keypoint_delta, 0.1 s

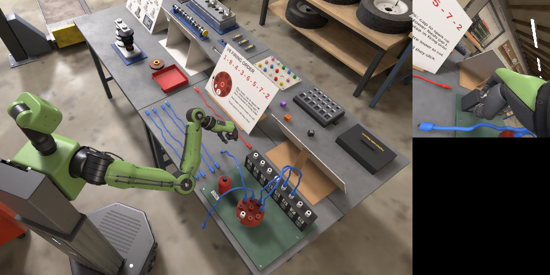R 116 1120 792, 31 93 -22, 95 -28 14, 17, tips 15 25 124, 15 69 126, 6 43 74, -10 40 66. Base. Camera 2113, 0 81 58, 100 0 0

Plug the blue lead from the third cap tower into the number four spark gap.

R471550519495503513487508514t500500500i500500500m500500500r500500499 B500500500
